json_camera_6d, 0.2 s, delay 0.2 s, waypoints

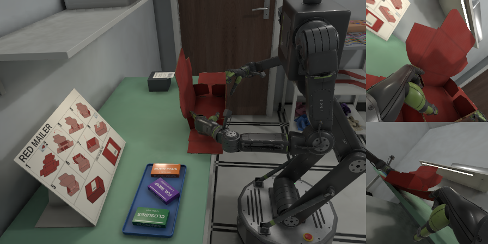R 232 -181 1501, -56 82 -11, -50 -44 -74, 72, tips 15 -13 123, 14 104 124, 6 44 74, -10 40 66, -22 39 60. L 96 -38 1219, 13 -46 88, 99 6 -11, 65, tips 12 4 124, 14 -110 122, 6 -43 75, -10 -41 65, -21 -39 59. Base. Camera 1517, -8 -84 -53
{"right": {"position": [0.232, -0.181, 1.501], "rotation": [0.659, 0.357, -0.662, -0.504, -0.443, -0.741], "gripper": 0.072, "thumb": [0.015, -0.013, 0.123], "index": [0.014, 0.104, 0.124], "middle": [0.006, 0.044, 0.074], "ring": [-0.010, 0.040, 0.066], "little": [-0.022, 0.039, 0.060]}, "left": {"position": [0.096, -0.038, 1.219], "rotation": [-0.003, -0.885, -0.466, 0.992, 0.058, -0.115], "gripper": 0.065, "thumb": [0.012, 0.004, 0.124], "index": [0.014, -0.110, 0.122], "middle": [0.006, -0.043, 0.075], "ring": [-0.010, -0.041, 0.065], "little": [-0.021, -0.039, 0.059]}, "base": [0.000, 0.000, 0.000]}

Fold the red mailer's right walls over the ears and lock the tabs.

{"right": {"position": [0.183, -0.194, 1.451], "rotation": [0.897, 0.171, -0.408, -0.352, -0.285, -0.892], "gripper": 0.073, "thumb": [0.015, -0.013, 0.123], "index": [0.015, 0.108, 0.123], "middle": [0.006, 0.044, 0.074], "ring": [-0.010, 0.040, 0.066], "little": [-0.021, 0.039, 0.060]}, "left": {"position": [0.097, -0.034, 1.223], "rotation": [-0.002, -0.880, -0.475, 0.992, 0.059, -0.114], "gripper": 0.063, "thumb": [0.007, 0.000, 0.124], "index": [0.012, -0.111, 0.121], "middle": [0.006, -0.043, 0.075], "ring": [-0.010, -0.041, 0.065], "little": [-0.021, -0.039, 0.059]}, "base": [0.000, -0.001, 0.000]}
